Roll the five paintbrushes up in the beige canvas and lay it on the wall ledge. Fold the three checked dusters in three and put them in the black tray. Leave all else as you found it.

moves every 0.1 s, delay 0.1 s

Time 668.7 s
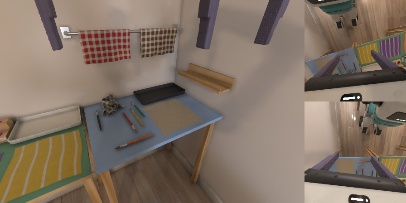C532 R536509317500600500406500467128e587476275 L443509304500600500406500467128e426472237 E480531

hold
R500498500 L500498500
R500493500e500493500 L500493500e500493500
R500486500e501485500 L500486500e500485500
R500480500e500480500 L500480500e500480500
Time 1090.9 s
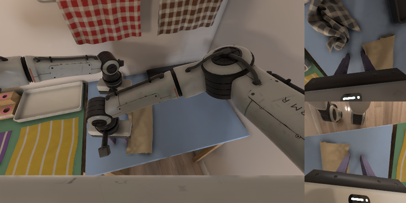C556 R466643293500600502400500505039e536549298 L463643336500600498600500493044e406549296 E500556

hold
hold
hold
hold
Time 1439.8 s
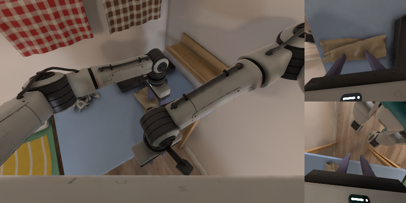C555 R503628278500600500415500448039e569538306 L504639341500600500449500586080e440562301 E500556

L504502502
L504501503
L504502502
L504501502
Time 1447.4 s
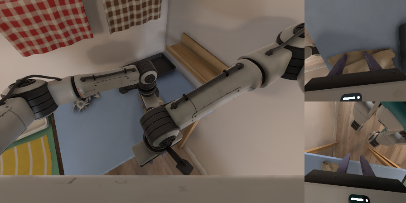C555 R503628278500600500415500448039e569538306 L495642331500600500464500593070e427566298 E500556

hold
L498502499
L495502497
L492502496
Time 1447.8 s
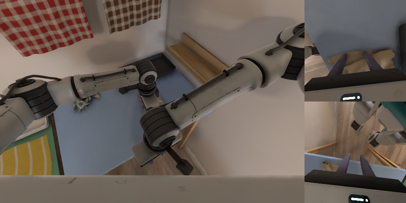C555 R503628278500600500415500448039e569538306 L494642330500600500465500594070e427566298 E500556

L491502495
L491502495
L492502495
L492503495
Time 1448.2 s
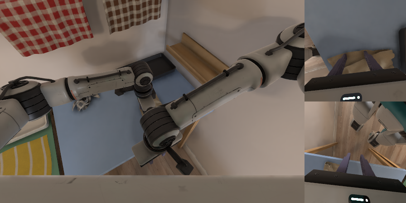C555 R503628278500600500415500448039e569538306 L491642329500600500465500594070e423566297 E500556

L491502495
L491502495
L491502495
L491502495
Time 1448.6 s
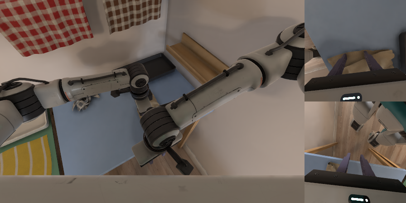C556 R503628278500600500415500448039e569538306 L488642327500600500465500594070e420566296 E500556

L491502495
L491503495
L491503495
L490502495
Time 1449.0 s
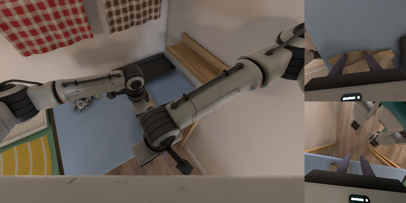C555 R503628278500600500415500448039e569538306 L485642325500600500465500594070e416567295 E500556

L490503495
L493503496
hold
hold
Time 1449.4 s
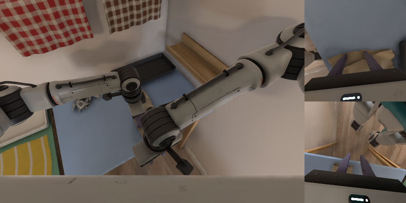C555 R503628278500600500415500448039e569538306 L482642324500600500465500594070e413567294 E500556

hold
L496503497
L491502495
L487503493
L487503493
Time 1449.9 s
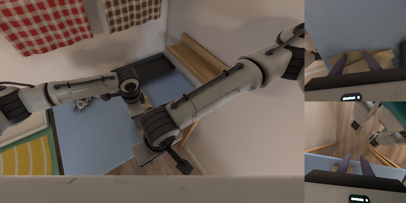C556 R503628278500600500415500448039e569538306 L480642323500600500465500594070e411566293 E500556

L487503492
L487502492
L487503492
L487503493
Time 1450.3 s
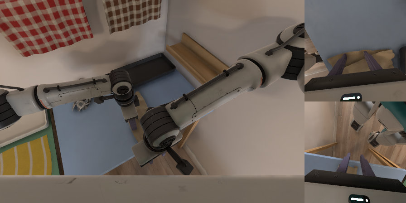C555 R503628278500600500415500448039e569538306 L475642320500600500465500594070e406566291 E500556

L487502493
L487502492
L487503492
L488503493
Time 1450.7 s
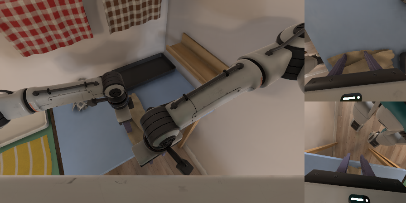C556 R503628278500600500415500448039e569538306 L470642318500600500465500594070e401566288 E500556

L487503493
L487503492
L487503492
L487503492
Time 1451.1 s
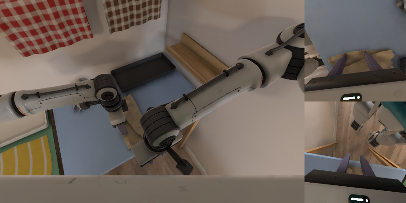C556 R503628278500600500415500448039e569538306 L465642315500600500465500594070e396565285 E500556

L487503492
L487503492
L487503493
L487503493
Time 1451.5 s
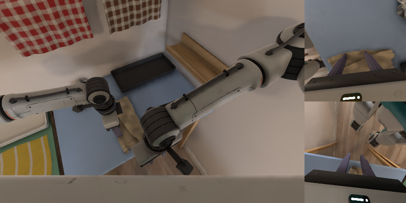C555 R503628278500600500415500448039e569538306 L460642312500600500465500594070e392564282 E500556

L487503492
L487502492
L489502494
hold
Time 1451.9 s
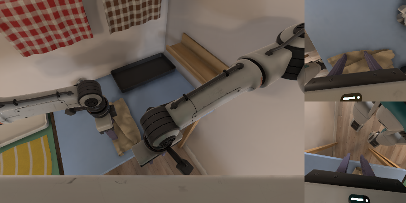C556 R503628278500600500415500448039e569538306 L455642309500600500465500594070e387563279 E500556

hold
hold
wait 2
L499500499
L499498500
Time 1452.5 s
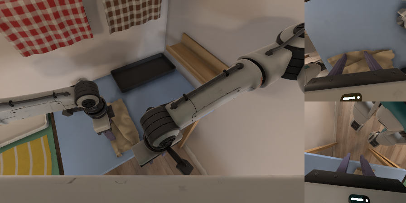C555 R503628278500600500415500448039e569538306 L454642309500600500465500594070e386563278 E500556

L499495501
L500492502
L500491502
L500490502
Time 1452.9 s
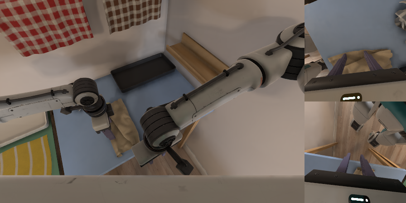C556 R503627278500600500415500448039e569538305 L454639309500600500465500594070e386562278 E500556

L500490503
R499500501 L500492504500502500500
R498500502 L500493504500504500496
R495501503 L499494506500508500500
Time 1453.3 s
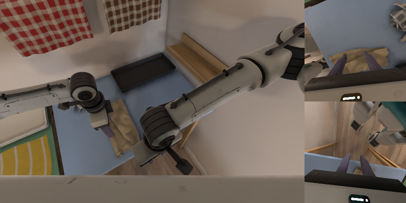C556 R502627279500600500415500448039e569538305 L454635311500600500467500594070e386560279 E500556

R493501505 L498495509500511500492
R492501506 L498496511500514501500
R491501507 L498497511500516501489
R491501507 L497497511500517500500
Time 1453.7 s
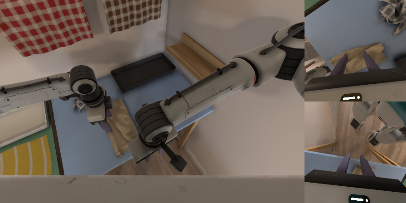C556 R499628281500600500415500448039e567538306 L453633315499600500484500599058e387559280 E500556

R491501507 L497497511500517500496
R490501507 L497498511500516501500
R490502508 L497498512500516501496
R491502507 L497497512500516500500
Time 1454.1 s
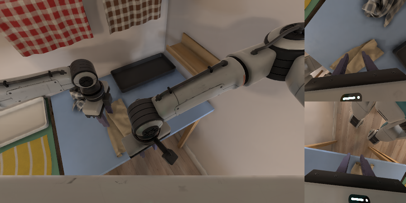C556 R495628284500600500415500448039e564539306 L452632320498600500510501599050e388557282 E500556

R491501507 L498498511500517500500
R491501507 L498499511501517501500
R492501506 L498499511501516501497
R492501506500501500500 L498499511501516500500
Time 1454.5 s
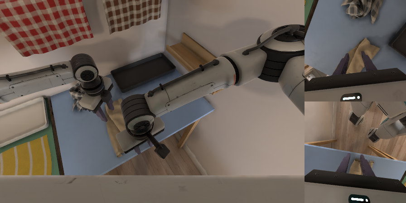C556 R491629287500600500415500448039e561540306 L450631325497600501535500594047e389556284 E500556

R492501506 L498500511500516500500
R493501505 L498500511501517501500
R493502505 L498500511501517501496e503494505
R493502506500501501500 L498500511501516501500
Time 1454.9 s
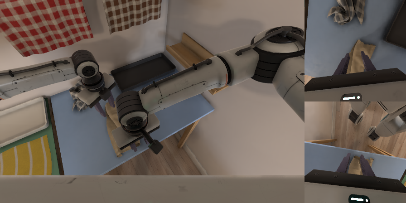C556 R488629290501600500414500448039e558541306 L450631329497600502558500581043e390554286 E500556

R492501506 L498500511501516501500
R492501505500501500500 L498500510501516501500
R493501505 L498500510501516501497
R494501505 L498500510501515501500
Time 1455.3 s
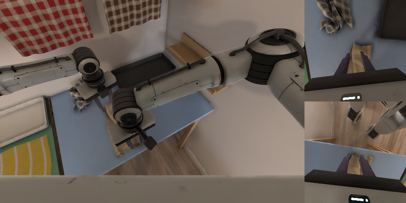C556 R484630292500600500414500450039e556541306 L449631334496600504576501565040e391553287 E500556

R494501504 L499500509501513500500
R496501503501501500500 L499500506501509500500
R498500502 L499500503500505500500
R499500501
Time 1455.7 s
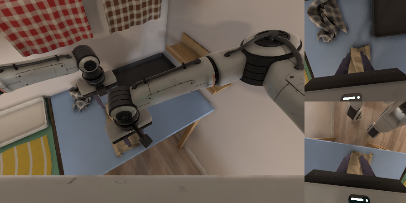C556 R482630294500600500413500450039e554542305 L448631337496600505586500550040e392552288 E500556

hold
hold
R500501500 L499500501
R499502500500500500496 L498501501500500500496
R497504500 L496503500
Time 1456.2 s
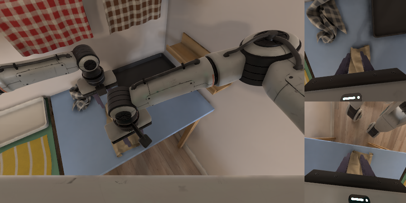C556 R482631294500600500413501450039e553542305 L448631338496600505587500550040e392552288 E500556

R495505499499500500491 L495504500500500500492
R495506499 L494505501499500499500
R494506499500500501495 L493505501499500499488
R495506499e494502499 L494505501
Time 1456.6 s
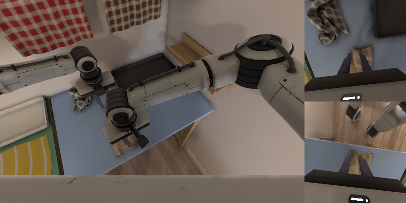C556 R480633294500600499413500450025e551544305 L446633338497600504587500550028e391552287 E500556

R496506499e494501499 L495504500499500500500
R497504500 L496503500
R498502500 L497502500
R499501500
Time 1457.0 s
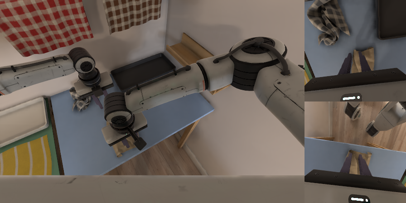C556 R478635293500600500413500450026e549545305 L444635338497600503587501550028e391553287 E500556

hold
L500500500500500499500
hold
hold
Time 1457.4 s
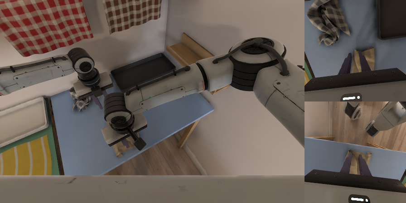C556 R478635293500600500413500450026e549545305 L443635338498600503587500550028e390553286 E500556

hold
R500502500 L501502501
R500504500 L501504501
R500505500 L500505500
R500505500 L500505500
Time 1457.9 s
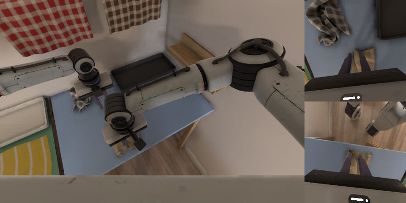C556 R478636293500600500413500450026e549546305 L443636338498600503587500550028e390553286 E500556

R500505499 L500505500
R500505500 L500505500
R500505500 L500505500
R500505500 L500505500
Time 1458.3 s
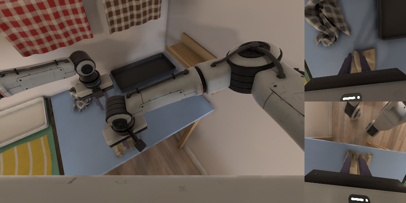C556 R478638293500600500413499450026e549547304 L443638338498600503587500550028e391554286 E500556

R500505500 L500505500
R500505501 L501504500
hold
L500501500
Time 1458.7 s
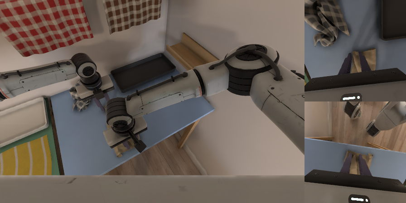C556 R478641293500600500413500451026e549548304 L444640338498600503587500550028e391555286 E500556

R500500499
hold
R500500500500500500494 L500501500500500500496
R501500501 L499500501
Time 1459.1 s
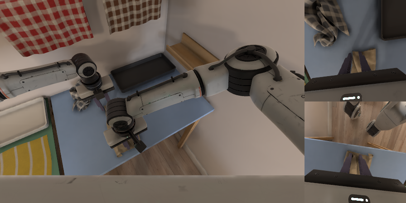C556 R478641293500600500413500450026e549548304 L444640339498600503587500550028e391555286 E500556

R502500501500500500487 L499499502500500501486
R502500501 L500499503
R502500501 L502499503
hold
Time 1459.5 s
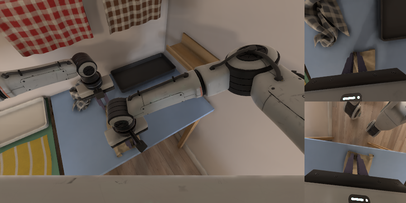C556 R479641294500600500413500450013e549548304 L444640339498600503587500550014e392555287 E500556

L500500501
R500500500500500500495 L500500500500500500494
L500500500
hold
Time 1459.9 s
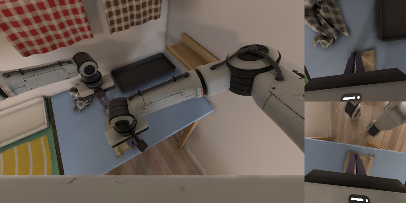C556 R479641294500600500413500450006e550548304 L444640340498600503587500550006e392555287 E500556

hold
R500500500500500500495 L500500500500500500495
hold
hold
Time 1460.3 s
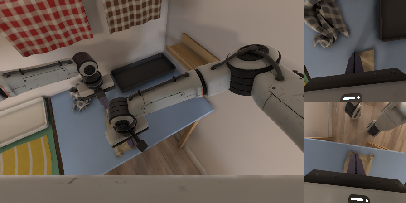C556 R479641294500600500413500450002e550548304 L444640340498600503587500550002e392555287 E500556

hold
hold
hold
hold
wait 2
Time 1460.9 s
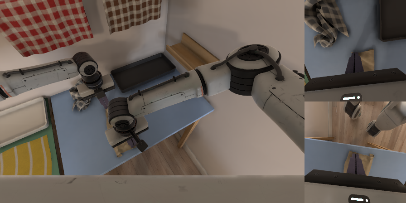C556 R479641294500600500413500450002e550548304 L444640340498600503587500550002e392555287 E500556

hold
hold
hold
hold
hold
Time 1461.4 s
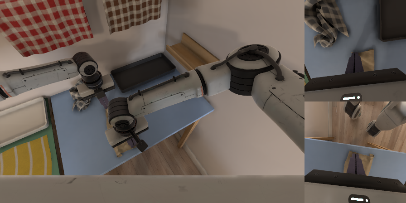C556 R479641294500600500413500450002e550548304 L444640340498600503587500550002e392555287 E500556

hold
hold
hold
hold
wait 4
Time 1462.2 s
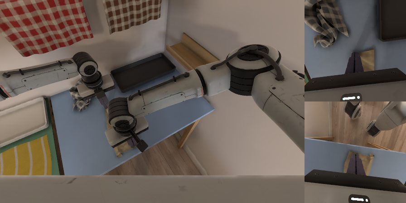C556 R479641294500600500413500450002e550548304 L444640340498600503587500550002e392555287 E500556

hold
hold
hold
hold
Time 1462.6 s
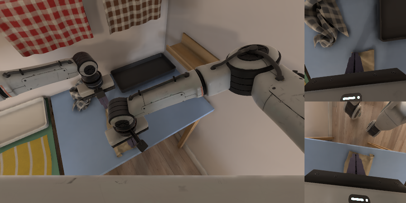C556 R479641294500600500413500450002e550548304 L444640340498600503587500550002e392555287 E500556

hold
hold
hold
hold
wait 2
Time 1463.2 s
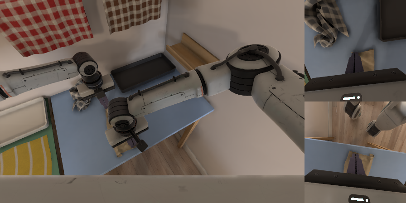C556 R479641294500600500413500450002e550548304 L444640340498600503587500550002e392555287 E500556

hold
hold
hold
hold
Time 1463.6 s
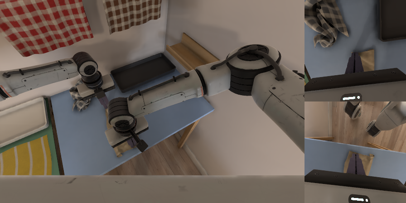C556 R479641294500600500413500450002e550548304 L444640340498600503587500550002e392555287 E500556

hold
hold
hold
hold
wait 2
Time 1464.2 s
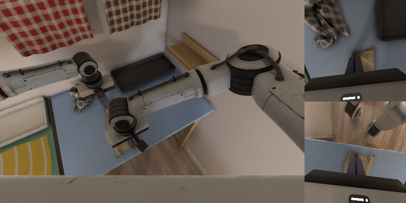C556 R479641294500600500413500450002e550548304 L444640340498600503587500550002e392555287 E500556

hold
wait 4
R500499500
R500498500 L501498501
R500497501 L502495501501500500500
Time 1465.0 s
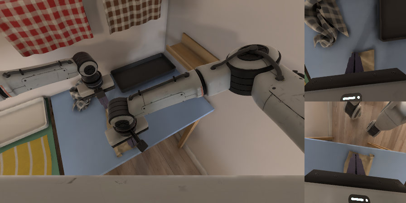C556 R479641294500600500413500450002e550548304 L444640340498600503587500550002e392555287 E500556

R501496501 L503493501
R501494501 L504492501501500500500
R501493501 L505491502501500500500
R502493501 L505491502501500501500
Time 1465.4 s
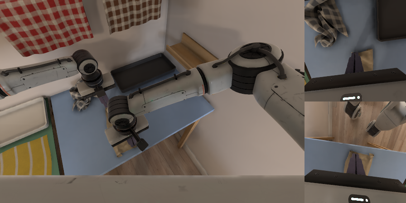C556 R479639294499600500413499450002e550547304 L445637340498600505587500550002e392554287 E500556

R502494501 L506491503501500501500
R502495502 L507492504
R503495502 L508493504501500500500
R504495502 L509494504
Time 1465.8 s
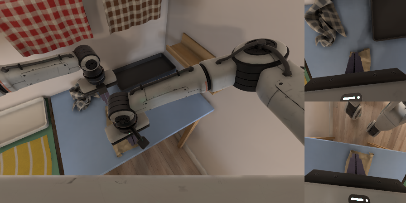C556 R480636295500600500413500450002e551546305 L448633341497600506587500550002e394553289 E500556

R504496502 L510494505501500501500
R504496503 L510494505501500501500
R504496503 L510494505501500501500
R504496503 L510495505
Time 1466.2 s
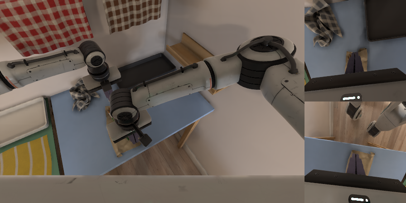C556 R482634296499600500413499450002e553544305 L452630343496600508587500550002e397552291 E500556

R505497503 L511496505501500500500
R505498503 L511497506
R505499503 L511498506e510496507
R506499504 L511499506
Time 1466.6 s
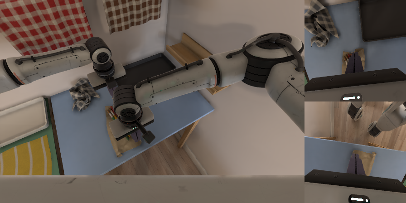C556 R484633297499600500413499450002e556543305 L457628346495600509587500550002e401552294 E500556

R507500504e507495501 L511500507
R506500503 L510500506
R505500503 L509500505
R503500502 L506500504501500500500
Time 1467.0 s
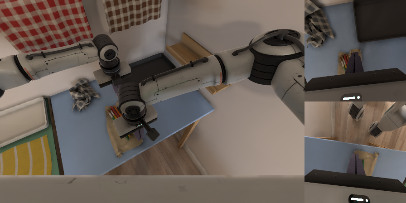C556 R487632298499600500413500450002e558542306 L461628348495600509587500550002e406551297 E500556

R502500501 L504500503
hold
hold
hold
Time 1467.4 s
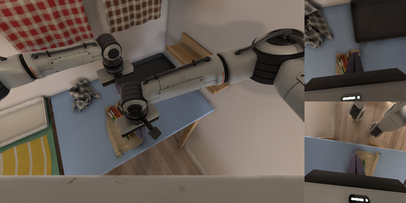C556 R488632299500600500413500450002e559542306 L463628350495599509587499550002e408551298 E500556

R501501500 L501500500
R501501501 L502501501
R502502501 L505503502499500500500
R503502502 L507504503
R504503502 L509504505499500500500
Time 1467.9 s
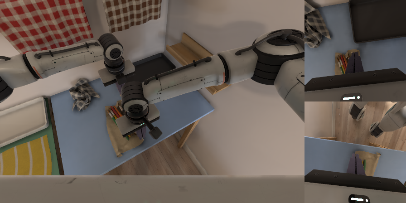C556 R489633299500600500413500450002e560542306 L465629350495600508587500550002e409552298 E500556

R504503502 L509505506
R505504503 L510505505499500499500
R505504503 L510505505
R505503503 L509505506
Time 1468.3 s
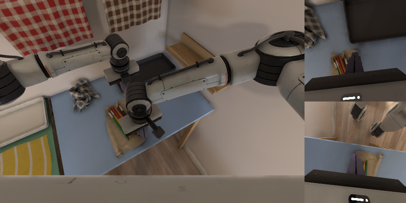C556 R490635300500600500413499450002e561542306 L469631353496600507587500550002e414553300 E500556

R504503502 L509505505499500500500
R504504502 L508505505
R503504502 L508505505
R503504502 L507506504499500499500
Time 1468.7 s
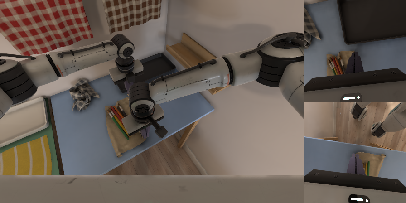C556 R492636302500600500413500450002e563543305 L473633355496600505587501550002e420554301 E500556

R503504501 L507507504
R503504501 L508506504
R503504502 L507506504500500499500
R502504502 L506506504499500499500
